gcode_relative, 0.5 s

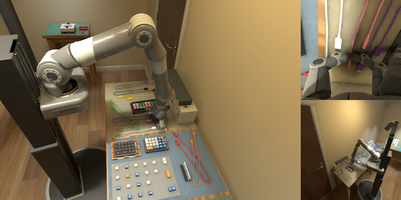R 543 -65 803, 0 7 -100, -1 100 7, 1, tips 0 -14 157, 30 125 157, 0 10 160, -30 125 157. Base. Camera 150 -727 1716, 33 66 -68, 92 -39 7

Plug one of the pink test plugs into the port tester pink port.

G91 G1 X-3.8 Y0.9 Z27.7 A-0.2 B-0.1 C0.0 S0.0
M100 (thumb) 0.0 1.5 -1.6
M100 (index) 0.0 -6.9 6.1
M100 (middle) 0.0 -4.6 -2.7
M100 (ring) 0.0 -6.9 6.1
